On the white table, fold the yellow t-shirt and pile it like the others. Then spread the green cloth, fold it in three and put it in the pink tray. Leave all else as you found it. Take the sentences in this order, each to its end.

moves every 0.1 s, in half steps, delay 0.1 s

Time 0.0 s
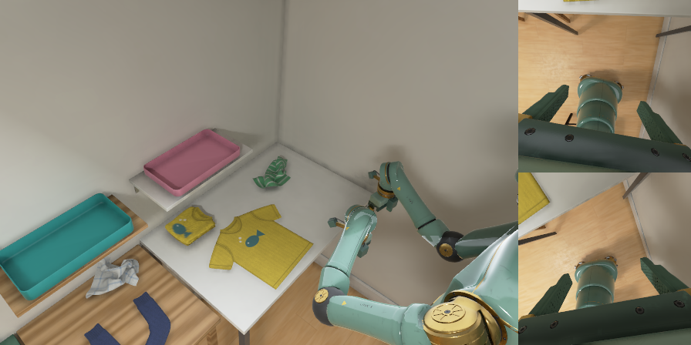C542 R607777494500600500581500559110e641741433 L570777443499600500581500559110e540729378

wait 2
R502500501502496499500
R504502501506490495500
R507502504510482493500
R509502507513476489500e512512495
R509504507517470486500e518514495
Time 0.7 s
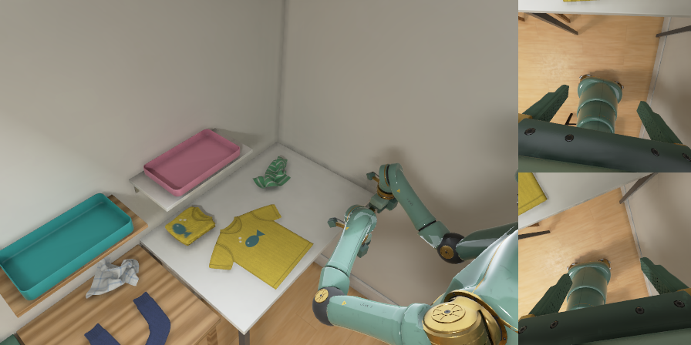C542 R608777495504600506575493566110e641742432 L570777443500600500581500559110e540729378

R508502509520462483500e519516491
R507496519527452479500e521516492 L501498498
R503486532534446475500e524516495
R496474543541442472500e525514499
R484464547544438471500e527514501
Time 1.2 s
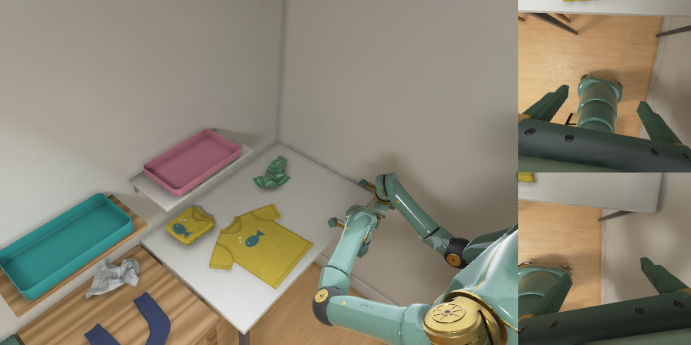C542 R609776500515594531542466584110e647746430 L570777443500600500581500559110e540729377

R472454546547434468500e529516502
R457446535552428463500e532516503
R438444520555422460500
R420444498555418460500
R404446472558414456500
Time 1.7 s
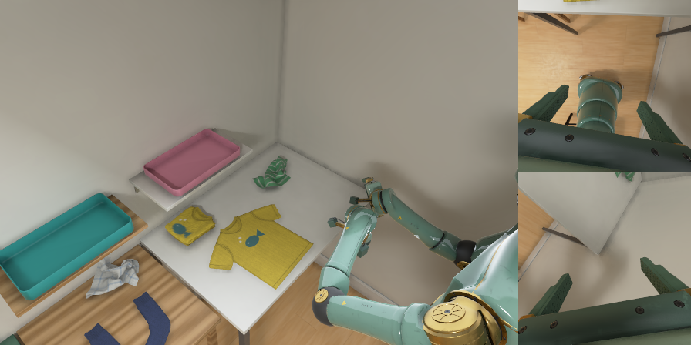C542 R599764510506564576471428563110e655750431 L570777443500600500581500559110e540729378

R402448457565412454500
R431438472574420453500
R469424499583430449500
R493420510591438445500e600486571
R500432494594438442500e606474572
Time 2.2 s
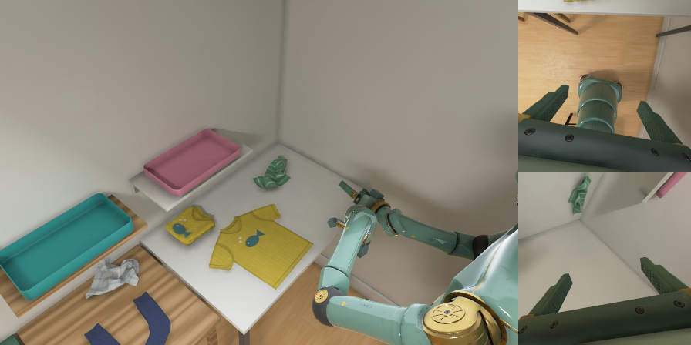C542 R580745505455510589420451465110e671752437 L570777443500600500581500559110e540729377

R503454468591438439500e611460569
R506474443591436437500e608448566
R496474426591436445500e584444555
R482460412594436454500e553448548
R477454400597436461500e531452544 L500500500
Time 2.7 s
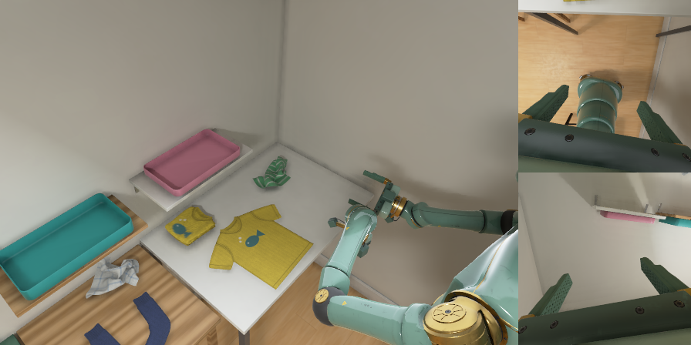C542 R579735491411488544455546423110e698741455 L570776443499600500581500559110e540729377

R486468396597438466500e522456540
R500484398599438468500e517456536
R511498403598440470500e510460530
R519504412595440475500e502464528
R529518427594442477500e499464527
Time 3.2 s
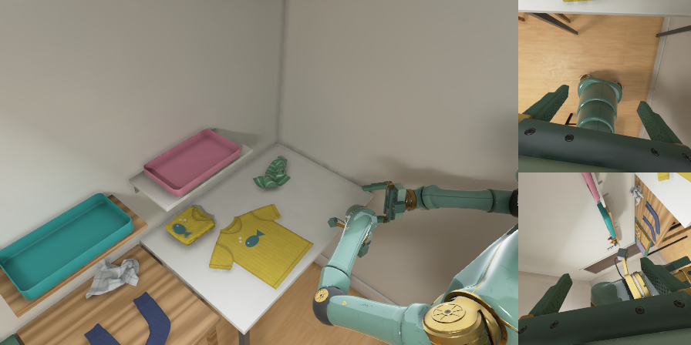C542 R578731464402507484509599486110e704729465 L570777443499600500581500559110e540729378

R539528445592442478500e499462527
R548536462588444477500e497462524
R556550466580444475500e492466521
R561570455571440470500e484474518
R567588440562436466500
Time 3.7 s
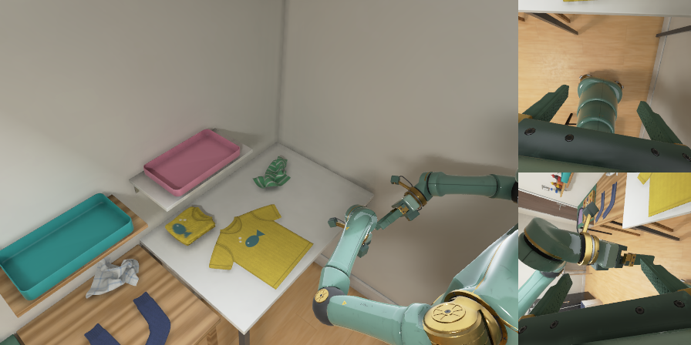C542 R590743451425553460514572568110e704719472 L570777443499600500581500559110e540729378

R573594442558436465500
R574586459554438465500
R573570477551442469500
R571556493545446473500
R563546506543450475500
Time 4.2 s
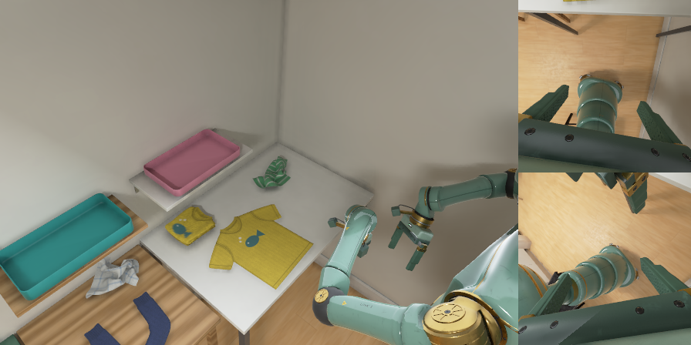C542 R610766439470589467482529594110e697716475 L570777443499600500581500559110e540729378

R554534514538456478500
R545524517534462483500
R539516517529466485500
R528510518525474486500
R522508517520480489500
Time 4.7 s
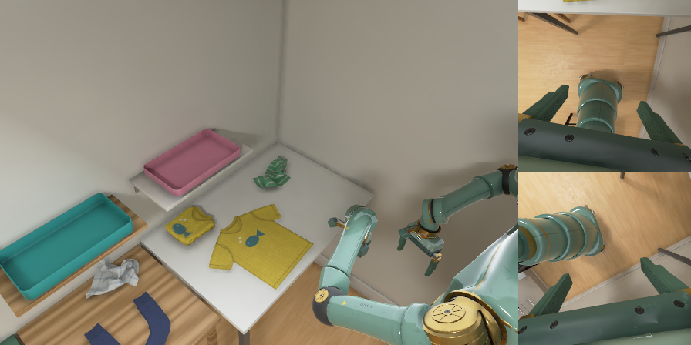C542 R623774443494599491451505587110e693714477 L570777443499600500581500559110e540729378

R515504513515484492500
R510502507509490496500
hold
R502500501501498498500
hold
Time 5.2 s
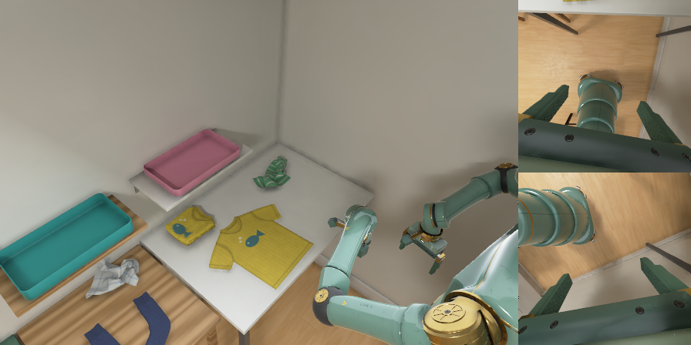C542 R626775446500600500442500582110e691713477 L570777443500600500581500559110e540729378

hold
hold
hold
B502500501
B505500502
B507500503
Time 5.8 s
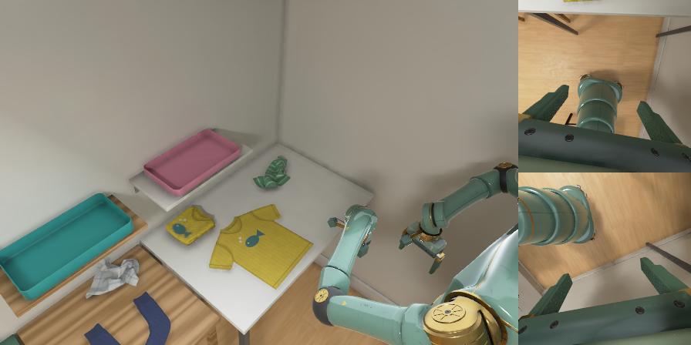C542 R626775446500600500442500581110e690712478 L569777443499600500581500559110e540729378

B509500503
B512500504
B514501505
B516501506
B518500507
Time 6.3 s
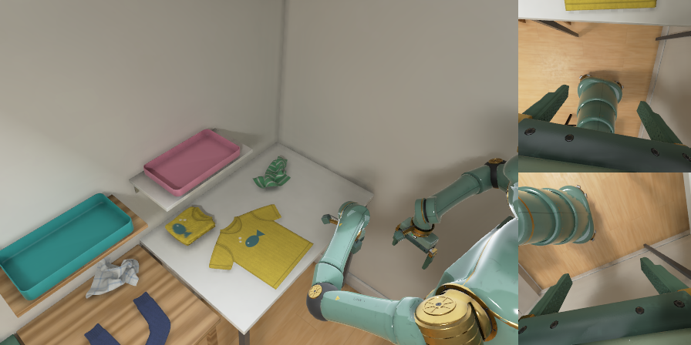C542 R622775450500600500440500580110e685712483 L565777447499600500580500560110e536729381

B519500508
B521501508
B523501508
B525501509
B526501510
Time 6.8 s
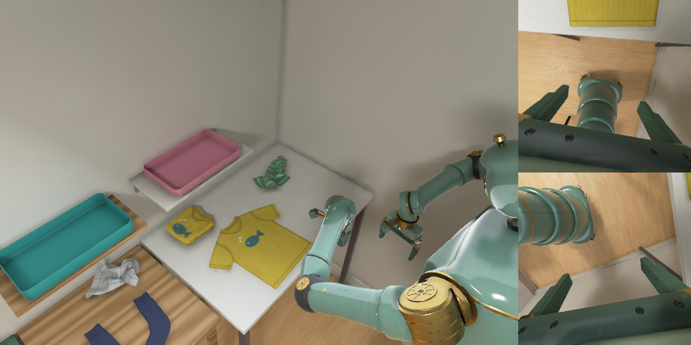C542 R611775459500600500438500578110e675712493 L555777454499600500578500563110e529729386

B528500511
B529500511
B529501511
B530501511
B530501512
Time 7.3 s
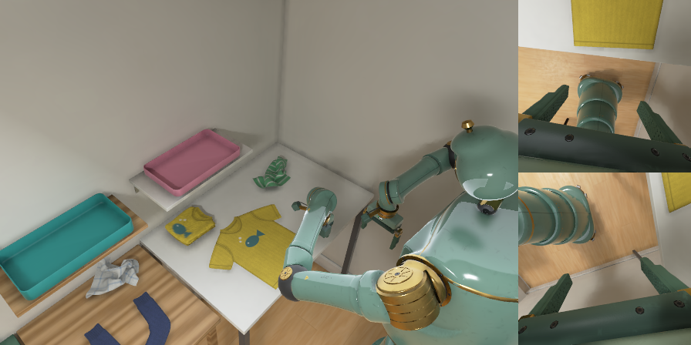C542 R599775469500600500435500576110e661712506 L543777462499600500575500566110e519729394

B530501512
B531501512
B531501512
B530501511
R501498498 B531501511
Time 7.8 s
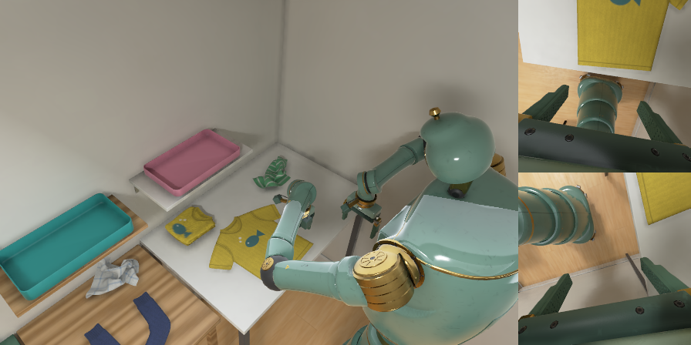C542 R584775480500600500432500573110e644712520 L529777470500600500572500569110e508729402

B530501511
B528501511
B527501510
B526500510
B525500510
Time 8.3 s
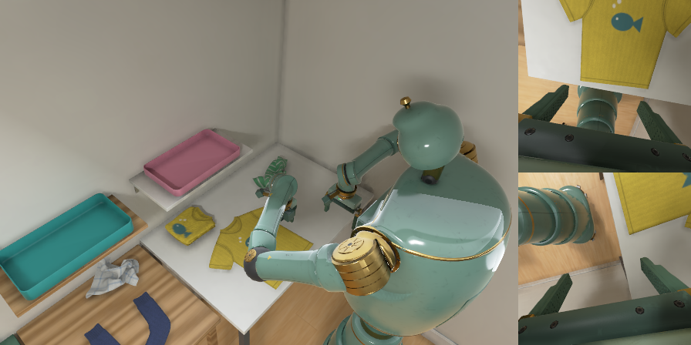C542 R569775491500600500429500570110e628712533 L513777479500600500569500572110e496729409

B524501509
B521501508
B520500507
B518500507
B516501506
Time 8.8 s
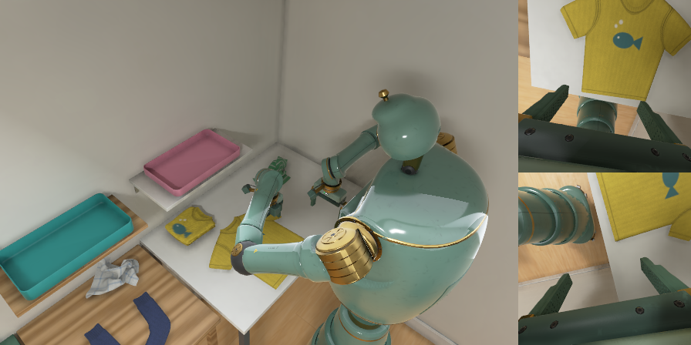C542 R557775499500600500426500568110e615712542 L503777484500600500567500574110e488729414

B514501505
B512500504
B509500504
B507500503
B505500502
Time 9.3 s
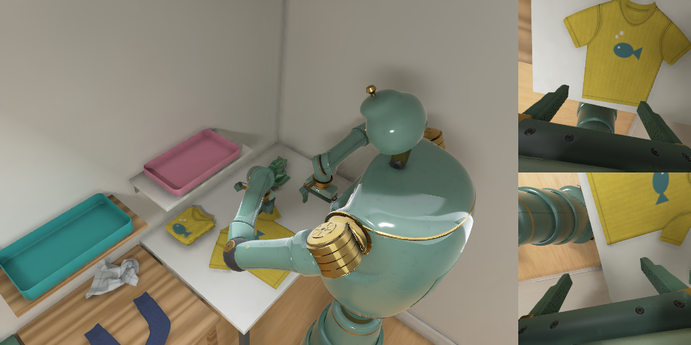C542 R551775502500600500425500566110e607712547 L497777487500600500566500575110e482729417

hold
hold
hold
hold
hold
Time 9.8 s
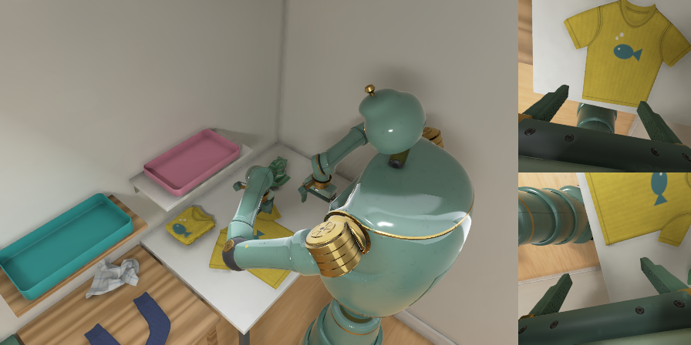C542 R550775503500600500425500566110e606712548 L496777487499600500565500576110e481729417

hold
R501504498 L500504500
R501514498e497506503 L501512498e487500502
R500526500e494516507 L502524499e478504504
R500536500e494528507 L500538500e478516504
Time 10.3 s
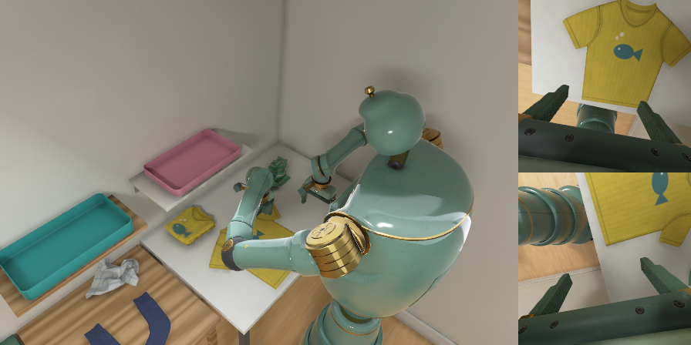C542 R550777503500600500425500566110e605713548 L496779487499600500565500576110e481729417

R500544500e494536507 L498548501e482524503
R502552501e494540505 L498552499e486530504
R502548499e494540505 L501546498e487532502
R500542500e494540505 L500542500e487532502
R500542500e494540505 L500542500e488532505
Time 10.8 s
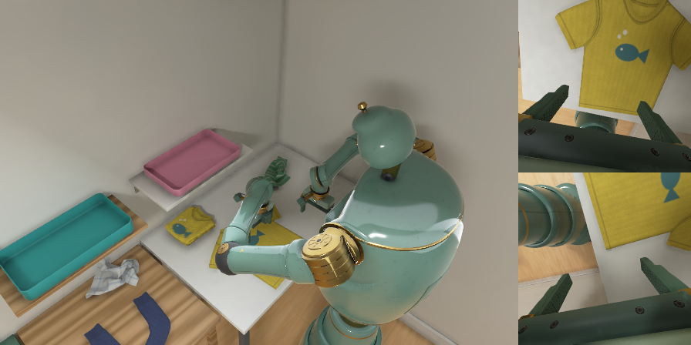C542 R550790503500600500425500566110e604723550 L496792487499600500565500576110e476736418

R500538500e494538507 L500538500e488532505
R501538498e494538507 L501538498e486532504
R501540498e492538506 L500540500e488532505
R500542500e492538506 L500540500e488534505
R500540500e494538507 L502538501e488532505
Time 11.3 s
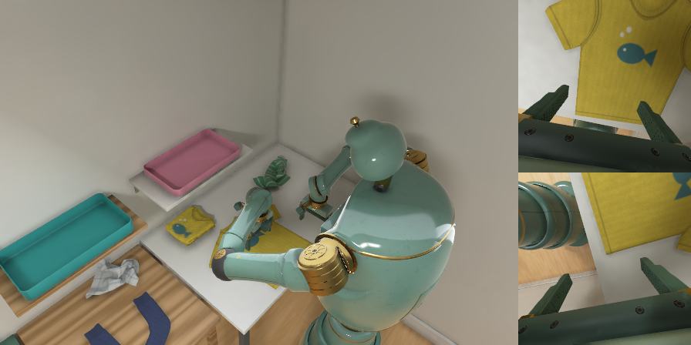C542 R550801503500600500425500566110e602733551 L496803488499600500565500576110e473745419

R502538501e494538507 L502538501e486530504
R500536500e494538507 L501538498e486530506
R500540500e491540508 L501540498e486532506
R500540500e490538507 L500540500e485530508
R502536499e489536509 L500536500e483526508
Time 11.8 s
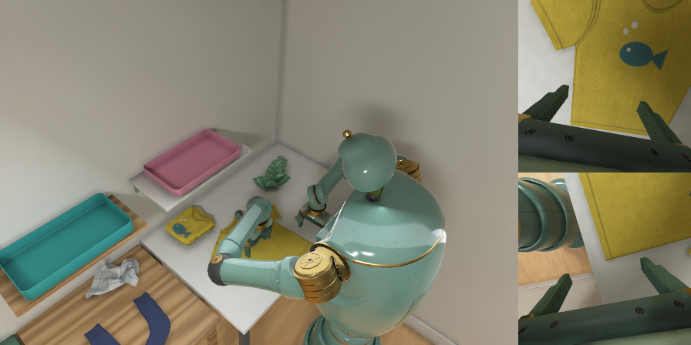C542 R550812503500600500425500566110e600744553 L496814487500600500565500576110e469753421

R502528499e488532511 L500526500e481520509
R500516500e489520509 L500514500e483508508
Re494504505 Le490494505
hold
hold
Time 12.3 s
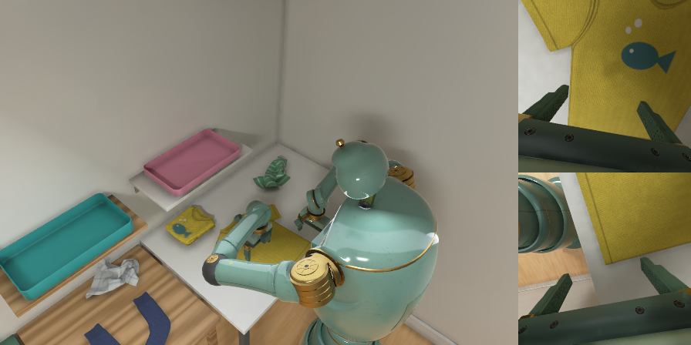C542 R550817503500600500425500566110e598750556 L496819488499600500565500576110e465757423

hold
hold
R500502500500500500494 L505502491500514500494
R500504500500500500489 L509504482500526500489
R498506501500498500500 L512504481500530500500
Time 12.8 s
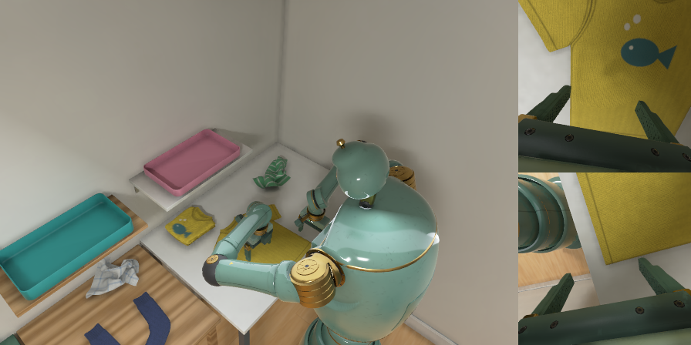C542 R550817503500600500425500566099e598750556 L496819486500600500570500571099e465757423

R498506501500498500494 L510504480500532500494
R498504501 L510504480500532500500
R498504501500500500494 L512504481500530500494
R498504501 L512504481500530500500
R498506501500498500494 L510504480500530500494
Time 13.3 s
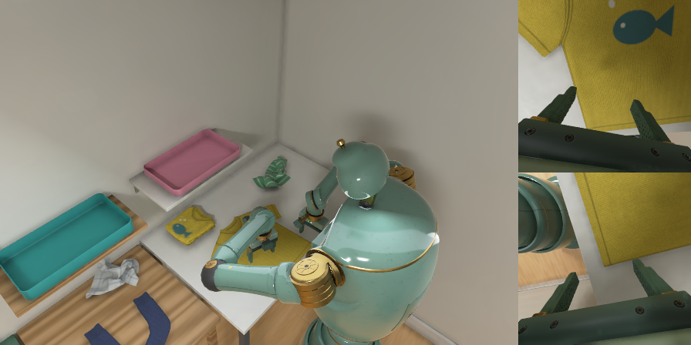C542 R549819504500600500424500565087e598751555 L499820481500600500588500548087e464758419

R498506501 L510504480500530500500
R498504501500498500495 L512504481500530500495
R497504503 L512504481500530500500
R497506503500500500494 L510504480500532500494
R498506501 L510504480500530500500
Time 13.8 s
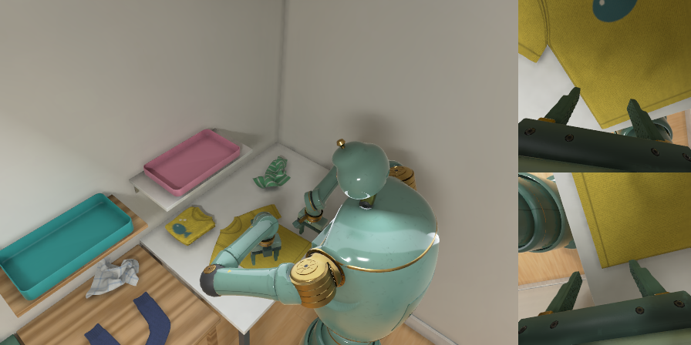C542 R548821504500600500423500564070e598752555 L502822476500600501598500520070e463760416

R498504501500498500494 L512504481500530500494
R499504502 L512504481500530500500
R499504502502498501495 L510504480500530500495
R498506501 L510504480500530500500
R498506501500500500494 L512504481500532500494e503510490
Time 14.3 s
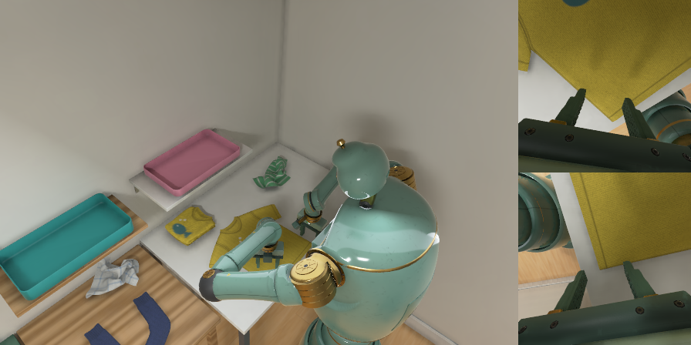C542 R548822505500600500423500563059e598752555 L505823471500600501600500491059e463761412

R498506501 L512504481498532499500e503510490
R498504501500498500494 L510502480499530502494e503506490
R498504501 L510502480499530502500
R498504501499500502495 L512504481500530500495
R498504501499500502500 L512504481500530500500
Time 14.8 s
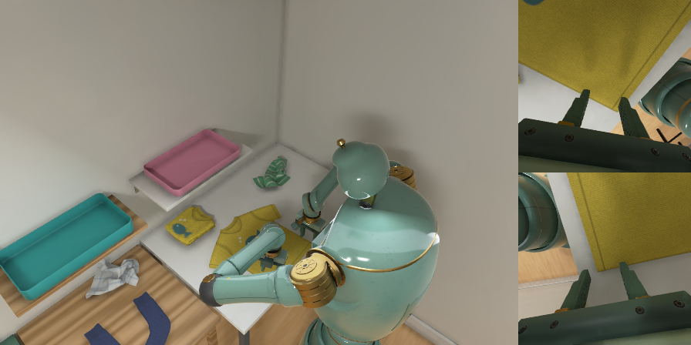C542 R547823505501600500422500563047e597753554 L507824466499600500594501465047e463763409

R497504503500498500494 L512504481500530500494
R498506501 L510504480500530500500
R498504501 L509504482500528500500
R499502502 L505502489500518500500
L503500497
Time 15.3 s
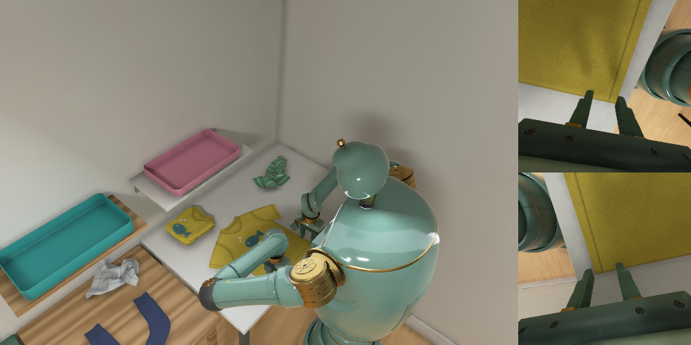C542 R546825506500600500422500562036e598754554 L510825460500600500579500439036e463764406

hold
hold
R501512498 L499510498
R500524500 L497522495
R500528500 L495528494498498499500
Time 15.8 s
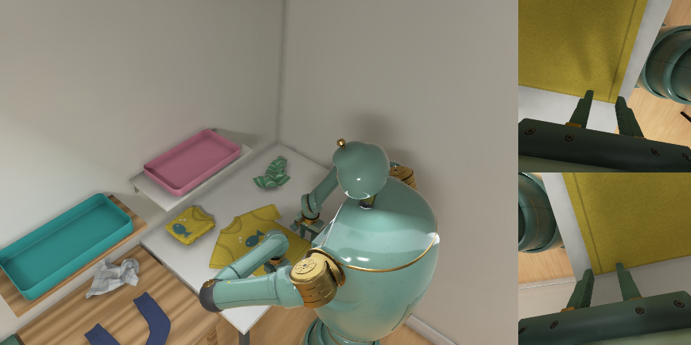C542 R546827506500600500422500562036e598755554 L510827460500600500578500438036e463764406

R500524500 L495526496
R500516500 L499516498
hold
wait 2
R500500500 L500500500
R500502500 L500502500
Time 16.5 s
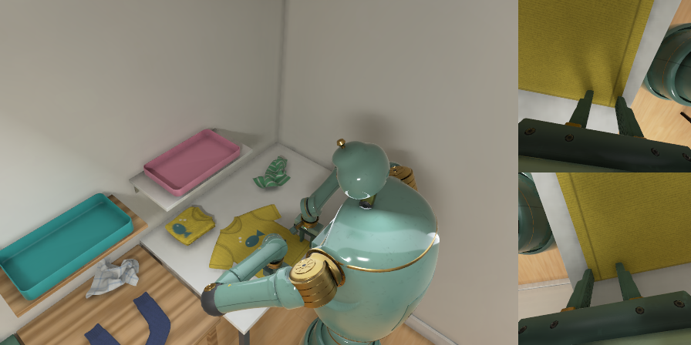C542 R546831506500600500422500562036e598758553 L510831459500600499579500439036e465767404

L500504500
R501502498 L500504500
R501504498 L501504498
L501504498
R502502501 L500506500
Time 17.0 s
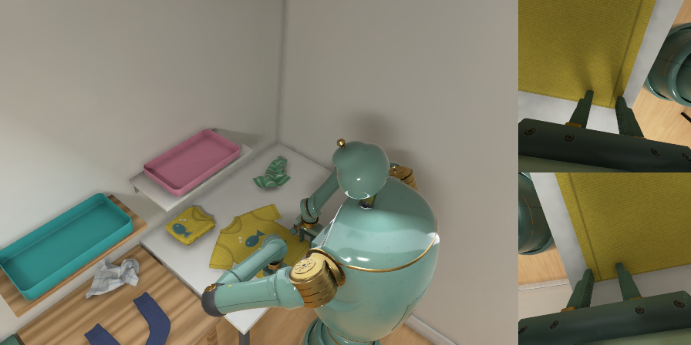C542 R546832506500600500422500562036e598758552 L509832459500600500579500438036e465767404

L500506500
R500502500
R500504500
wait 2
R500502500500500500496 L501504498500500500496
hold
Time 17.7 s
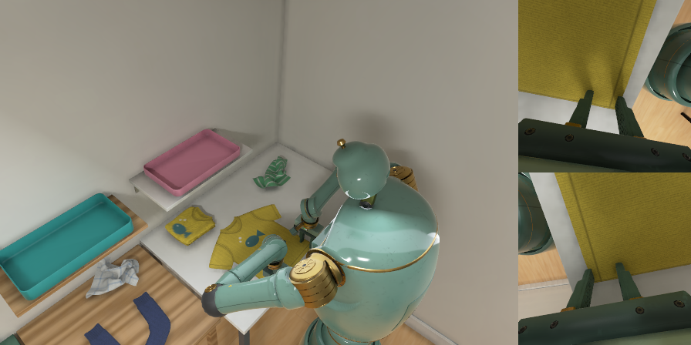C542 R546832506500600500422500562036e598758552 L509833459500600500579500438036e465767404

R500504500
hold
hold
hold
hold
hold
hold
R500502500
hold
R500504500
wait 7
L500506500
hold
L500504500500500500497
L500504500500500500490
L501504498500500500504
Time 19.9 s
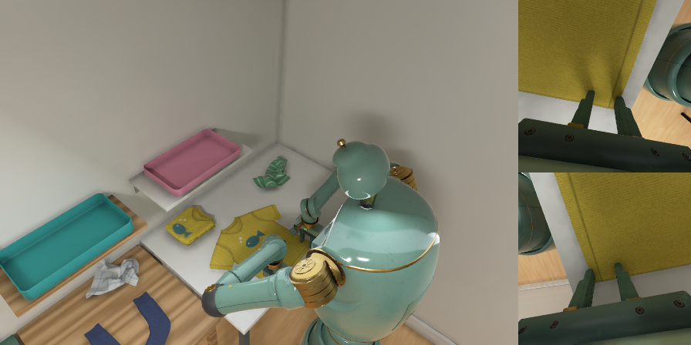C542 R546832506500600500422500562032e598758552 L509833459500600500579500438030e465767404

L501504498500500500509
hold
hold
hold
hold
hold
L500506500
hold
L500504500
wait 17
R500504500500500500496 L501504498500500500496
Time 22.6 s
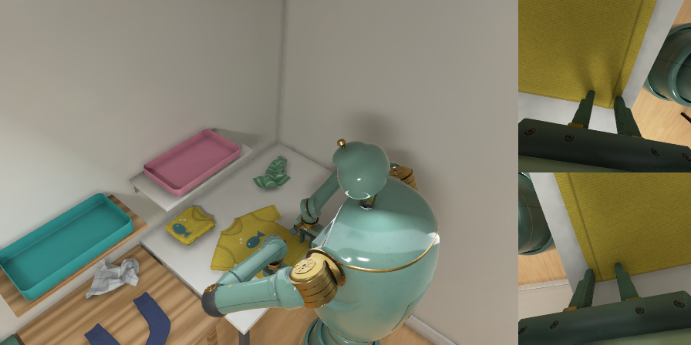C542 R546832506500600500422500562032e598758552 L509833459500600500579500438032e465767404

hold
hold
R502504501500500500497 L500506500
hold
L500504500
